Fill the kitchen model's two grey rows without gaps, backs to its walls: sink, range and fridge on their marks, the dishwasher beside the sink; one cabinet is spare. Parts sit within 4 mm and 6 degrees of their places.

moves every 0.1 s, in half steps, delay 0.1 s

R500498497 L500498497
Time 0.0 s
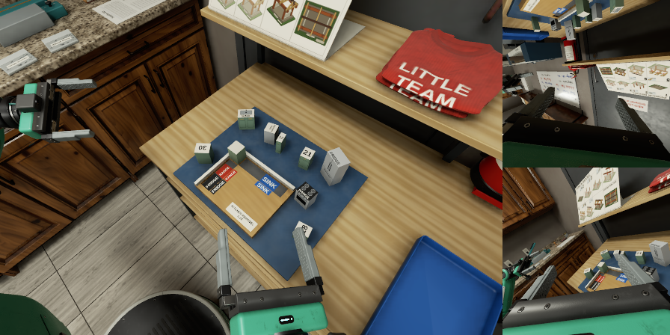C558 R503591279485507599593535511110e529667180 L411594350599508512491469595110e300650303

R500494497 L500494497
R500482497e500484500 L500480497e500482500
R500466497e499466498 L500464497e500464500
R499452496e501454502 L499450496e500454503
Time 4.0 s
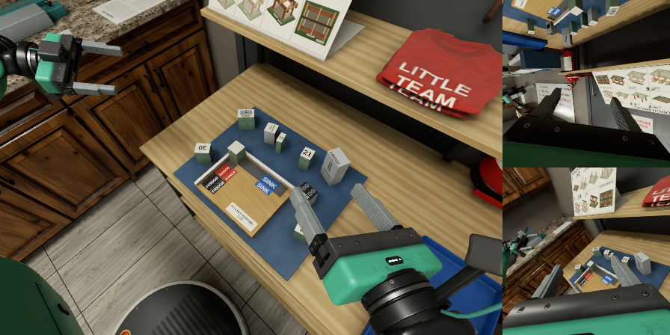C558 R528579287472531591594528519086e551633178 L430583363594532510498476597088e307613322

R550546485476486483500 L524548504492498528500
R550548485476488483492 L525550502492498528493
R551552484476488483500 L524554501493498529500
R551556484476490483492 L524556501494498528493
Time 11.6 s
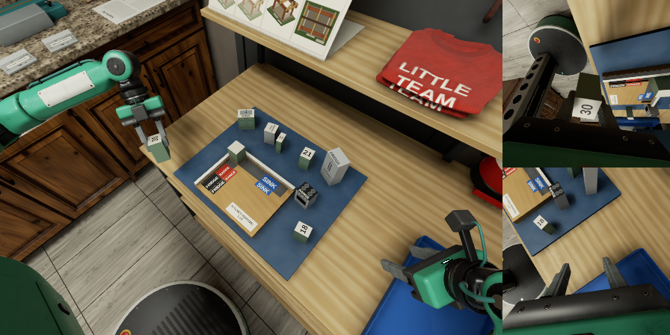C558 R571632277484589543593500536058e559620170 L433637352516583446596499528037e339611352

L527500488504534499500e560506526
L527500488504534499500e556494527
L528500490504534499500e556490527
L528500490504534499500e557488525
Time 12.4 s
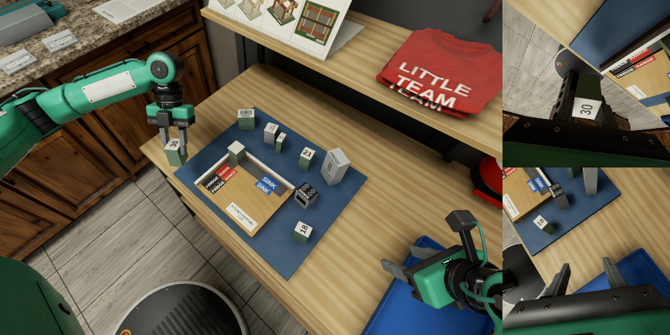C558 R571632277484589543593500536058e559620170 L445638348489586450597499476037e362607362

L529500491504534499500e556478518
L529500491504534499500e555476517
L526502491503534497500e553478514
L528500493505534496500e551476512
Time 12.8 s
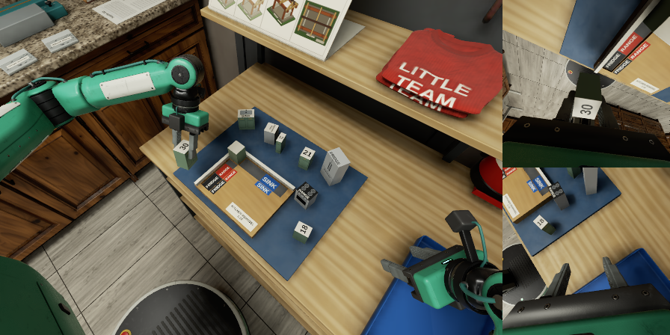C558 R571632277484589543593500536058e559620170 L452638346477587457588500452037e373602365

L529500491505536496500e554470512
L529500491503536497500e553470511
L529500491503534497500e553470508
L531500493502534496500e552470506
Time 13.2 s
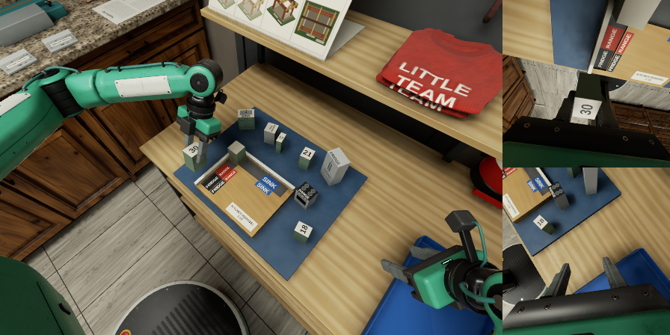C558 R571632277484589543593500536058e559620170 L458639345468589466572500431037e384596368

L531500493503534495500e551468505
L529500491503534495500e549466503
L529500491502534496500e551464502
L531500493502534496500e550464501
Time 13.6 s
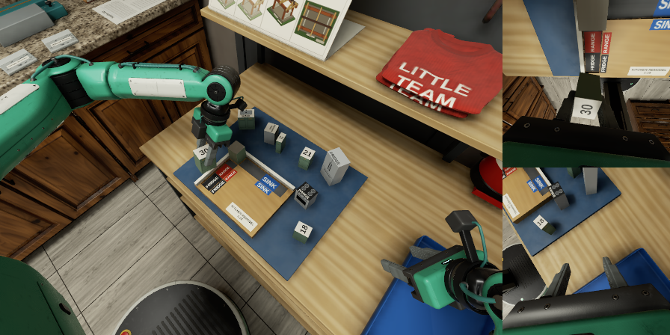C558 R571632277484589543593500536058e559620170 L465639343463590477552499415037e394589369

L531500493502534496500e550466498
L531500493502534496500e549464496
L531502493502534496500e547464495
L529502494501536494500e542464494
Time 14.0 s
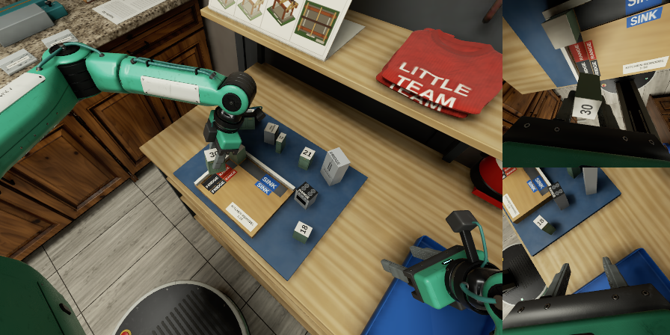C558 R571632277484589543593500536058e559620170 L472640342461591487529499404037e403581368

L529502497501536494500e540464493
L527504501501534494500e538464492
L527504504499534496500e532478492
L524506507497534497500e529492491
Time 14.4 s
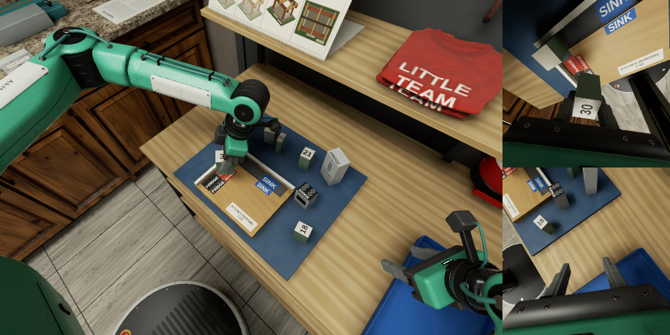C558 R571632276484589543593500536058e559620170 L478641342462592498503499400037e411574367

L523508509497534497500
L522512511497536497500
L521508513496536495500
L520510515495534497500
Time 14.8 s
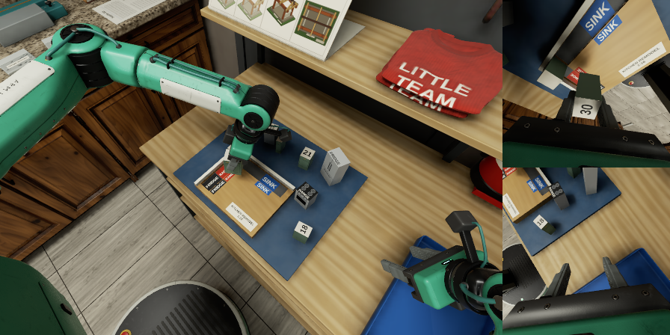C558 R571632276484589543593500536058e559620170 L484643344464593505477496403037e415574365

L518512516496534498500
L518512516496534498500
L518512516496534498500
L518510516496532498500
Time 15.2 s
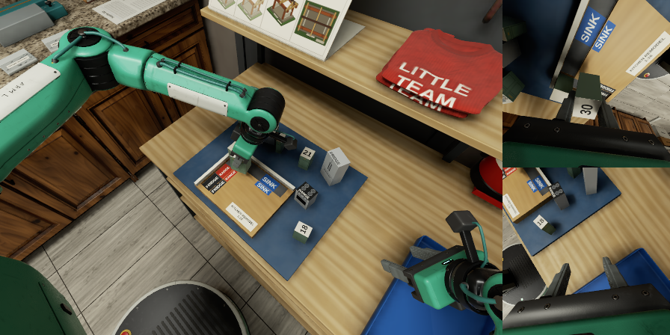C558 R571632276484589543593500536058e559620170 L489646348467594510453493412037e418575364

L517510514497530500500
L511516514497526500500
L507522515497520500500e507502496
L501526514499512498500e507508496
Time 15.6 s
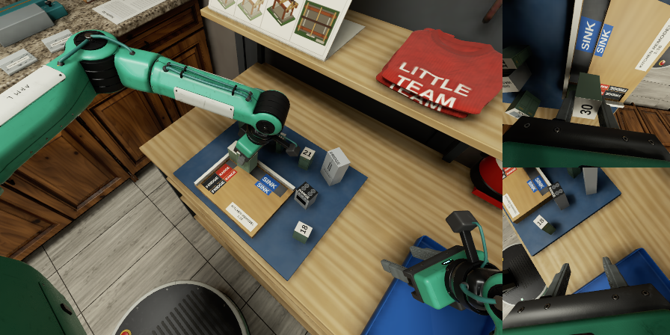C558 R571632276484589543593500536058e559620170 L492649351470594514435491424037e420576363

L497526513
L495518509
L495506504500500500500
hold
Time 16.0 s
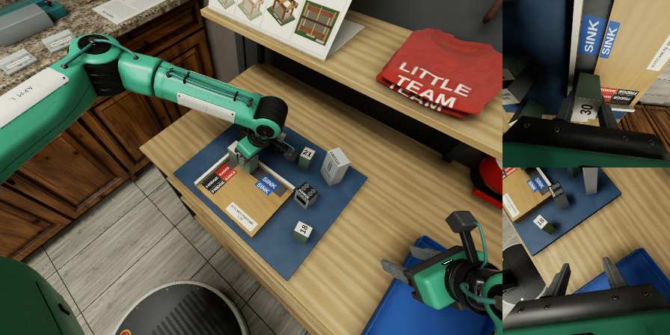C558 R571632276484589543593500536058e559619169 L492654354470594515433491427037e420578363

hold
L498502510502502499500
L495508519500502497500
L494510518
L496508511
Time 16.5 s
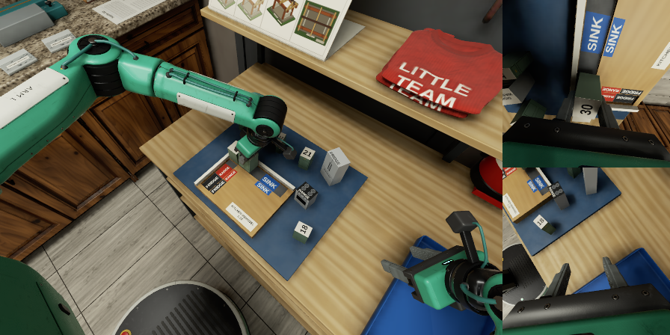C558 R571632276484589543593500536058e559619169 L492655356471595516432491427037e418579364

L498506504
L500508500502500499500
L499510498505500496500
L496508498508500494500
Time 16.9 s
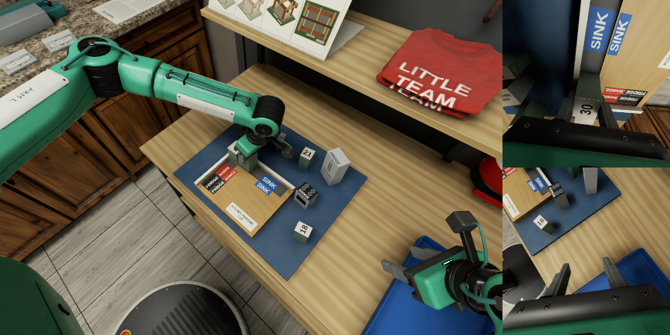C558 R571632276484589543593500536058e559619169 L492657357472595516432492427037e418580364

L495506497508500491500
L495506497508500491500
L495502497
L496500498502500499500
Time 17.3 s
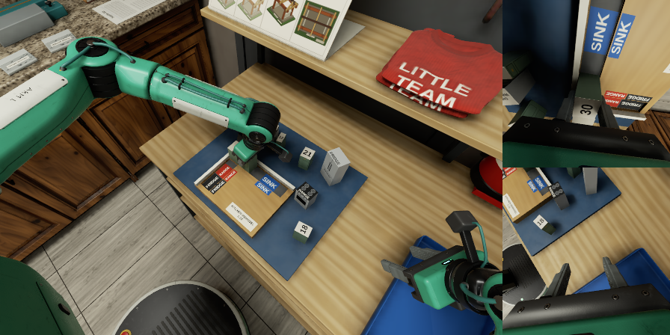C558 R571632277484589543593500536058e559619170 L491659356477595521432500427037e416580365

L499498498
hold
L499498498500500500513
hold
hold
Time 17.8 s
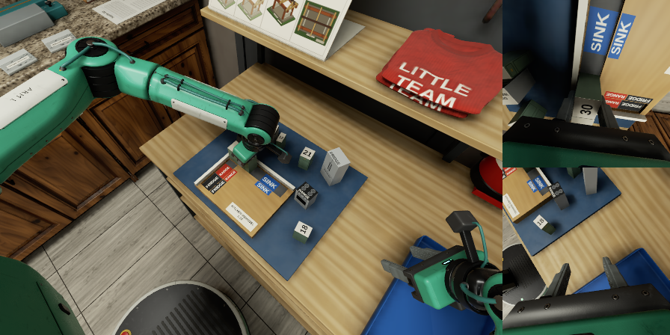C558 R571632276484589543593500536058e559619169 L491659356477595522432500427049e416580365

hold
L497496500
L502480496
L506460492
L511446488499500498500e507472499
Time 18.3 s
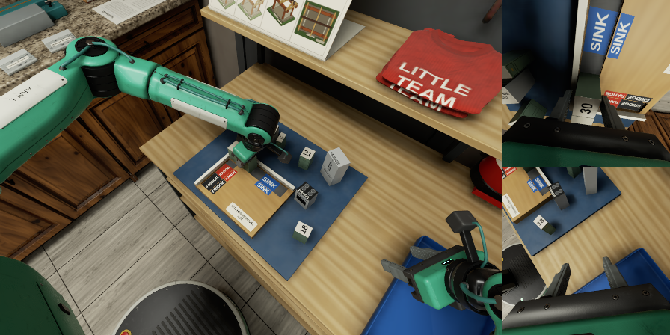C558 R571632277484589543593500536058e559619169 L492656355477595521432500427050e417578365

L512442490497500497500e507472499
L513454497495496494500e498482501
L512468505490494488504e488496505
L516476516485492481500e474502509
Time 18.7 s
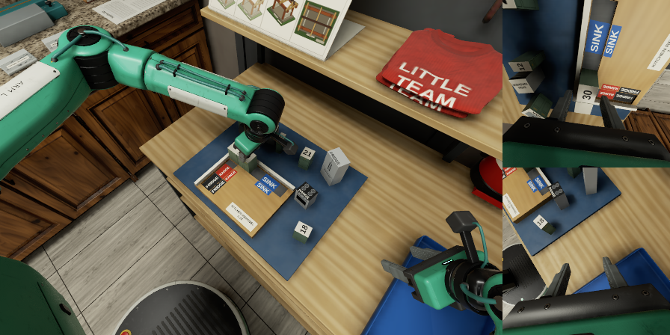C558 R571632276484589543593500536058e559620170 L495646354480596518433501426051e416574365

L522478523481490477500e474510509
L528486531478488474500e471516509
L533492537477486472504e477522506
L538498546479486471500e483524504
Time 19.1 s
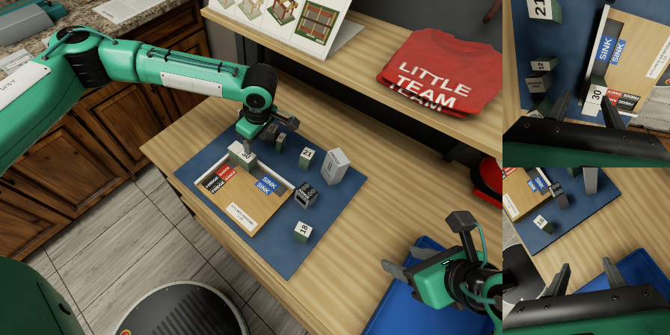C558 R571632276484589543593500536058e559620170 L501642360497600503439500421058e409576367

L542506551480488470500
L543514552481488471500
L542516554484488474500
L533514543489492480500
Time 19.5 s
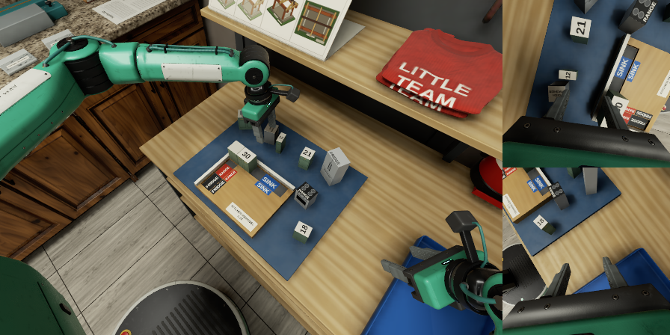C558 R571632277484589543593500536058e559620170 L510645371517598489447500415058e408583367

L521510529493494485500
L510504512
hold
hold
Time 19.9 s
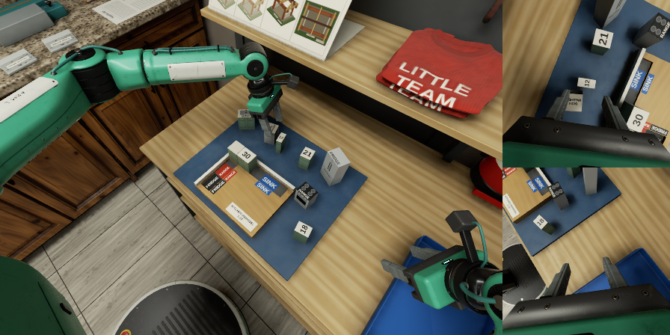C558 R571632277484589543593500536058e559620170 L514647376526595485450500413058e408586366

hold
L503516497500500497500
L509536495
L514554491e524524488
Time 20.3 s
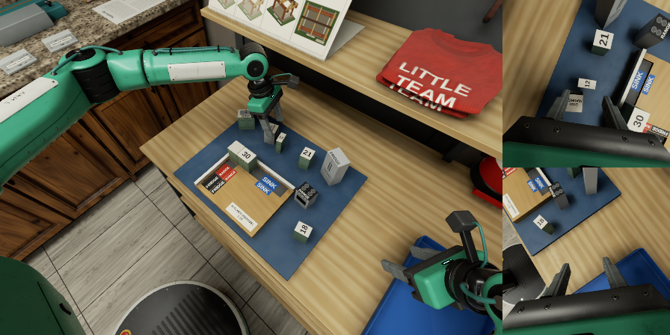C558 R571632276484589543593500536058e559620170 L515649376527595485450501413058e409588366

L515558490e528522487
L511550491e527522488
L508536491e520522489
L503516497
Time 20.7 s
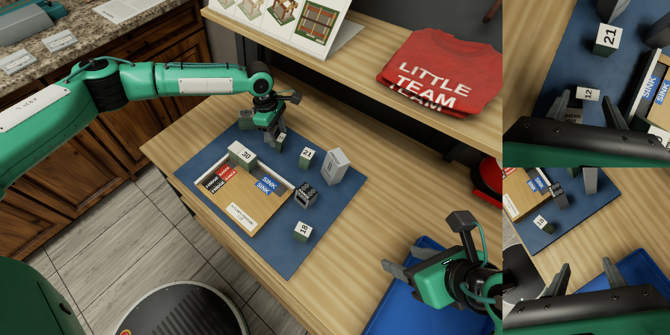C558 R571632277484589543593500536058e559620170 L518661374527595485450500414058e413592364

hold
hold
hold
L499498498500500500469
hold
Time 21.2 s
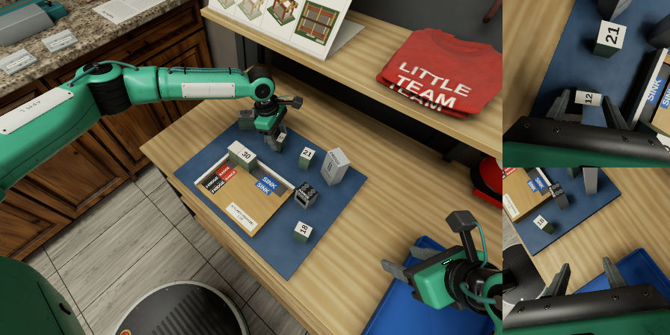C558 R571632276484589543593500536058e559620170 L518662374527595485450501413058e413593364

hold
hold
hold
hold
L496488498
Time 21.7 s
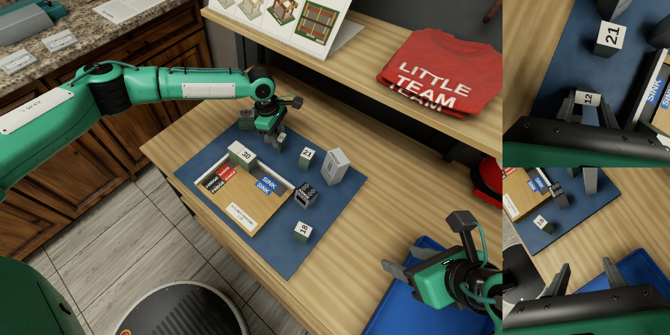C558 R571632276484589543593500536058e559620170 L518662374527595485450501414037e413593363

L496472495500498500500
L493458488499492498500
L487454477497484500500
L479452471497478500500
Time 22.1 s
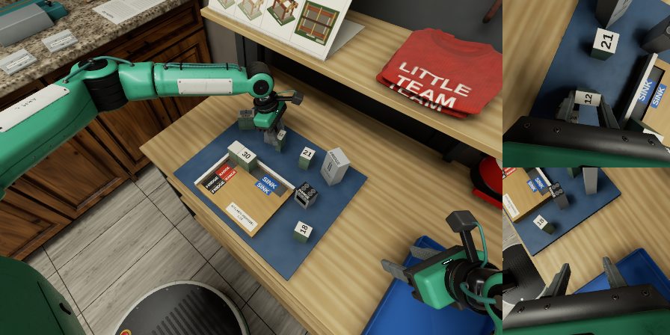C558 R571632277484589543593500536058e559620170 L517655372528595486455500411037e410590365

L472452466497472500500
L465452470497468500500
L462454476496466501500
L461460481496466501500e462476511
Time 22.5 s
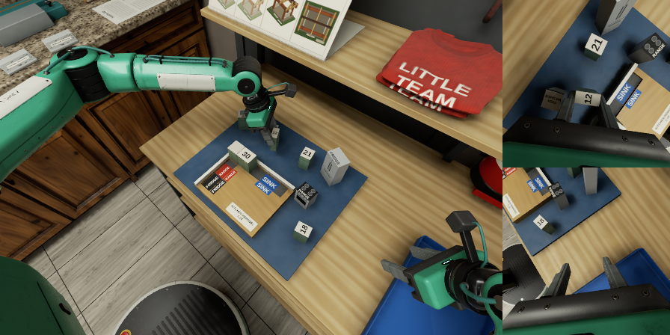C558 R571632276484589543593500536058e559620170 L511645365531595491477499403037e400585368

L459464482497466500500e464476509
L455468483497466500500e462480508
L452472483498466501500
L451474481497466503500
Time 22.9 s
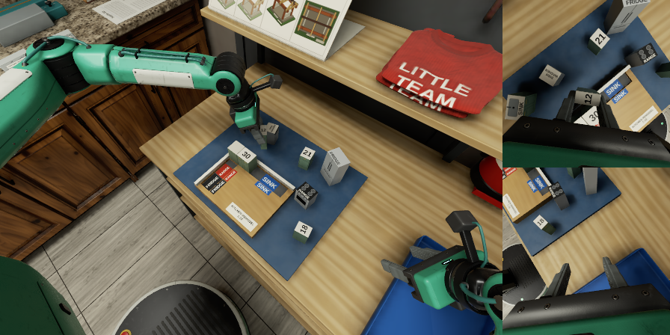C558 R571632277484589543593500536058e559620170 L502638362532595498503497400037e391580370

L452478480497466503500
L451480478497466503500
L450484477497464503500
L448490478497466503500
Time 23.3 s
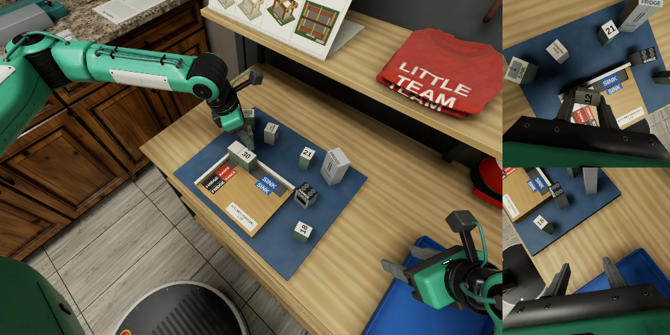C558 R571632277484589543593500536058e559620170 L491634357531595505529496404037e382578371

L450496477497466503500
L452504477498466501500
L455512480498466501500e476500499
L462528485497466500500
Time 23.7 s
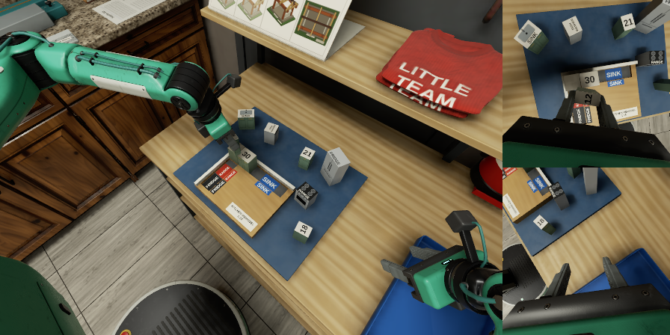C558 R571632277484589543593500536058e559620170 L481635353528595511552495415037e376578370

L471546493497464497500
L481562502499468496500
L492568512502474496500
L497562513502482496500
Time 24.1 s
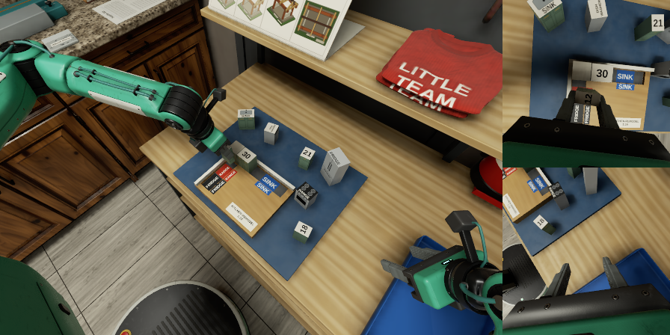C558 R571632277484589543593500536058e559620170 L477646353527595516569493428037e373582370

L499548508500490497500
L498528504
L498510501
Le504492502
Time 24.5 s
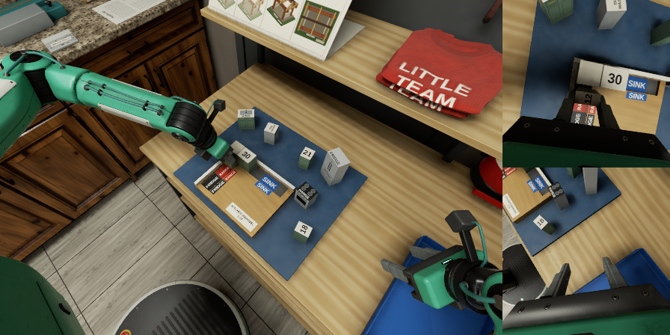C558 R571632277484589543593500536058e559620170 L477655355527594518573492432037e373588369

hold
hold
hold
L499500508501500502500
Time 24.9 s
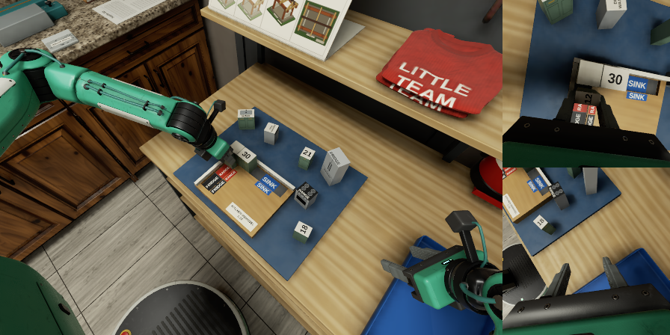C558 R571632277484589543593500536058e559620170 L477655355527594518573492432037e374586369

L500502516
L499502514
L498504507
L498506504
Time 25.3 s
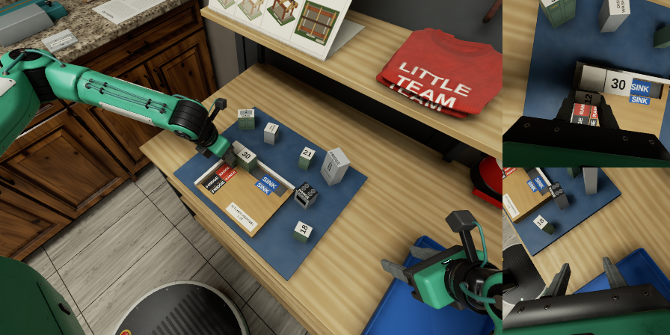C558 R571632277484589543593500536058e559620170 L478656357527595518573493432037e374586369

L497510503501500502500
L497510500504500505500
L499510498506498508500
L502508499508498509500
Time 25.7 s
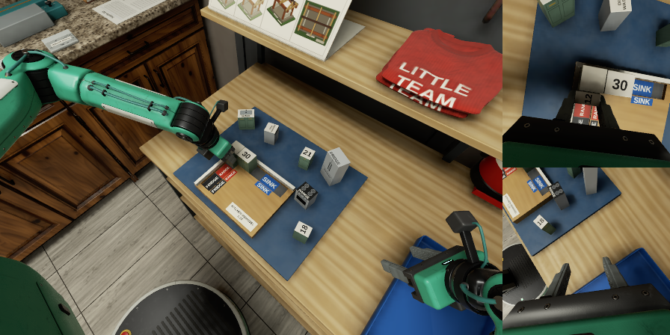C558 R571632276484589543593500536058e559620170 L478658357525595521573496432037e376587369

L500506497508500509500
hold
L500500500503500503500
hold
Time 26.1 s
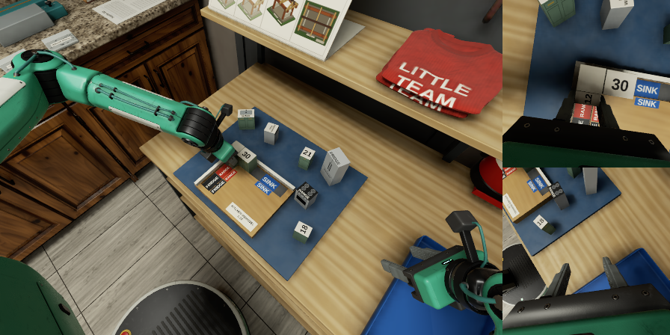C558 R571632277484589543593500536058e559620170 L478658357520595524573502432037e379587370

hold
L498500501502500499513
hold
hold
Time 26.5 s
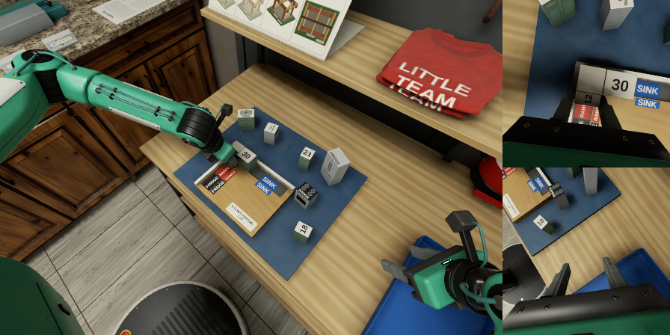C558 R571632277484589543593500536058e559620170 L478659357521595524573502432050e379588369

hold
L497494497
L494480492
L491462489
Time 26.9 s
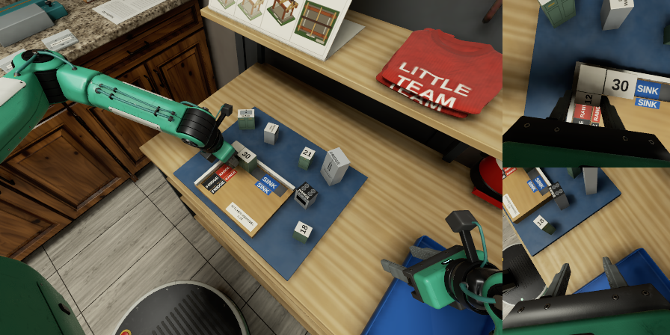C558 R571632277484589543593500536058e559620170 L478657357521595525573502432050e379587370

L492450491
L498446494502496499500
L515456506505494496500
L532470520508490494505
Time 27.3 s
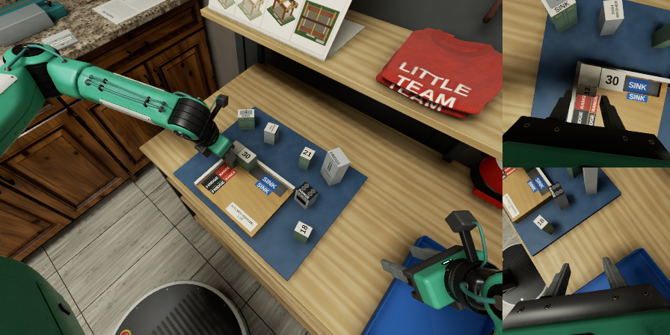C558 R571632276484589543593500536058e559620170 L478647356521594527575502433050e379583370

L555480538511486491500e545492502
L570486551514482489503
L580494556517478486500
L580504556517478486500
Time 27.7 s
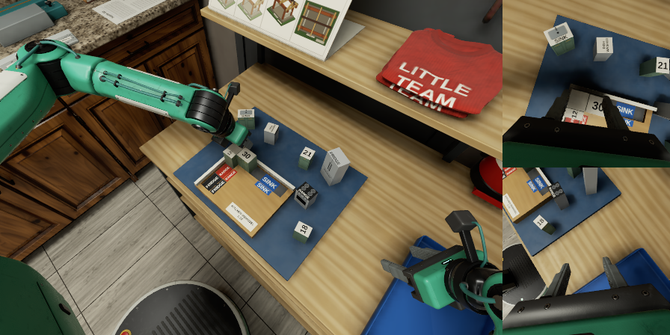C558 R571632277484589543593500536058e559620170 L493644366524589538583502444058e390583370

L576508554518480488500e574514489
L568512551517482489500e569512487
L552510538514486491500
L533508525509490495500
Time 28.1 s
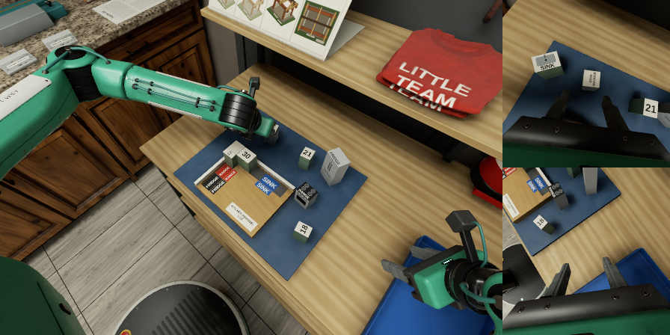C558 R571632277484589543593500536058e559620170 L507647376524582551590501455058e403586367

L515502511
L503500503502498499500
hold
hold
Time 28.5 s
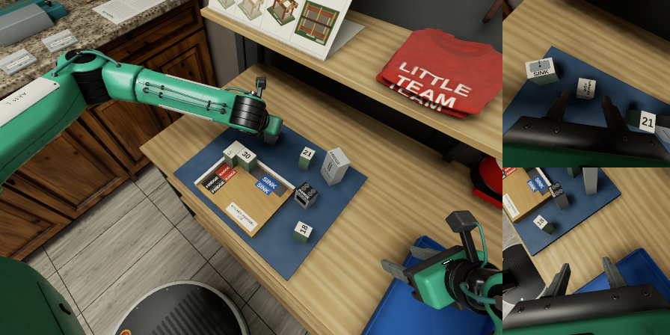C558 R571632276484589543593500536058e559620170 L509647378524581553591501458058e406587367

L502516509
L507532521
L511546530499502498500
L514548533
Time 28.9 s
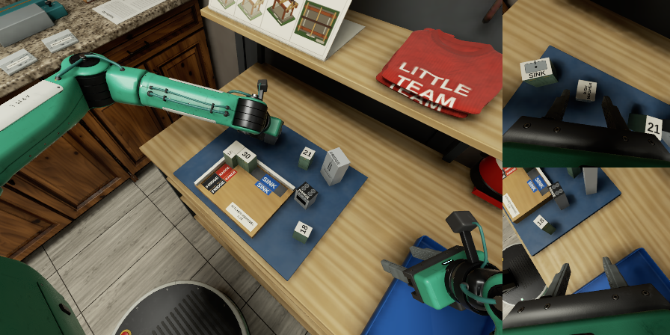C558 R571632276484589543593500536058e559620170 L511653382524581553590501457058e407590366

L510542528e516518492
L508530519502500499500e518510493
L503514510
hold
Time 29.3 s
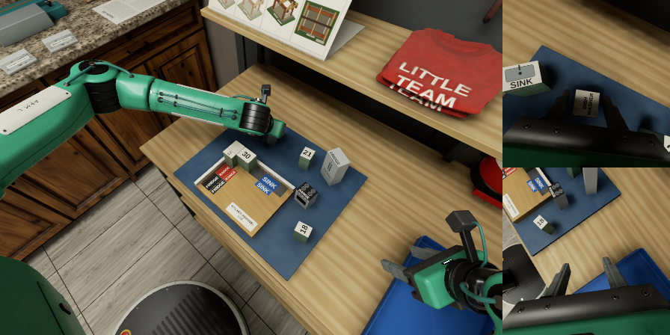C558 R571632276484589543593500536058e559620170 L513661387525581553590501457058e409593365

hold
hold
L497498500500500500469
hold
hold
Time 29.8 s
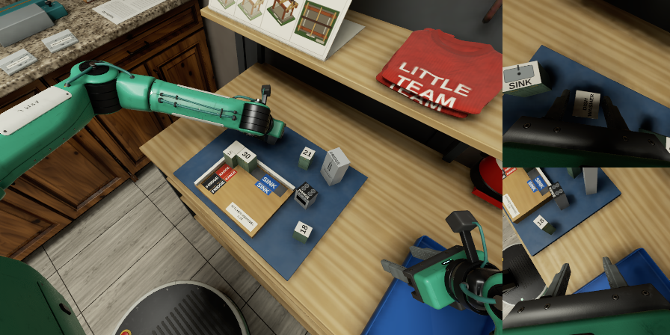C558 R571632276484589543593500536058e559620170 L513661387525581553590500457042e409593365

hold
L499496498
L497482497500502500500
L498466494500506500500
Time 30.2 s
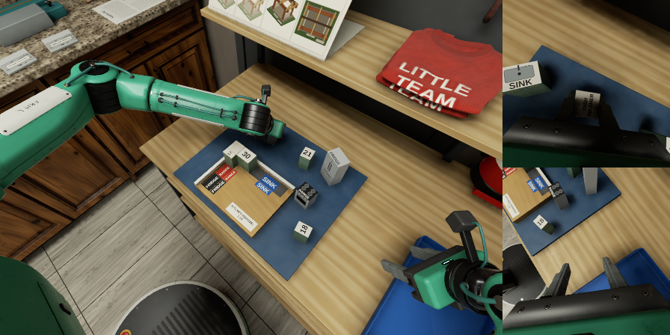C558 R571632277484589543593500536058e559620170 L513660386525581553590501457037e409592365

L498462488499514498500
L499468483499522498500
L498472476499530498500
L498472473500536497500
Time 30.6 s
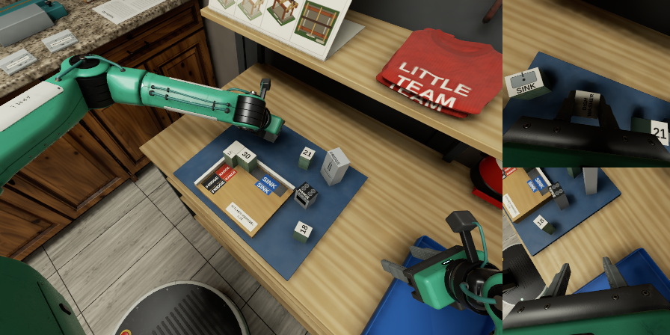C558 R571632276484589543593500536058e559620170 L513653383533581548582500443037e404589367

L499472470500538497500e469480510
L499472470499536498500
L499472470499536498500
L499476467499538498500
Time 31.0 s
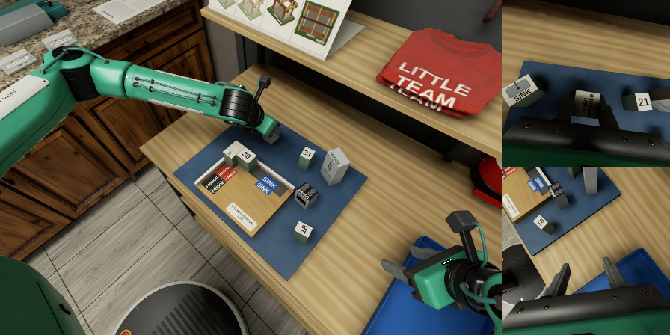C558 R571632276484589543593500536058e559620170 L513647377546581537564499423037e397585369

L497476468499538498500
L499476467499536498500
L499478467499536498500
L500482466499538498500e487484503
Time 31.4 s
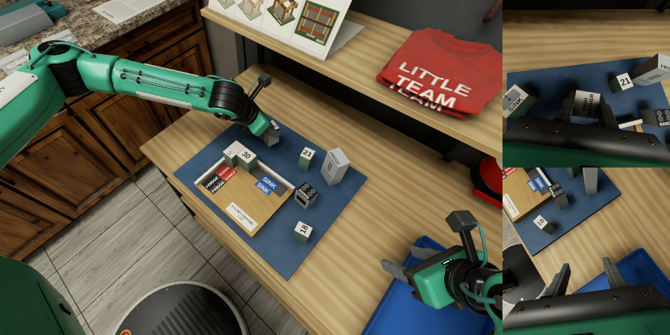C558 R571632277484589543593500536058e559620170 L513643370555581522540498408037e392583370

L499484467497538497500e491486502
L498484466497536497500e491488502
L499490464499536498500
L499492464499538498500
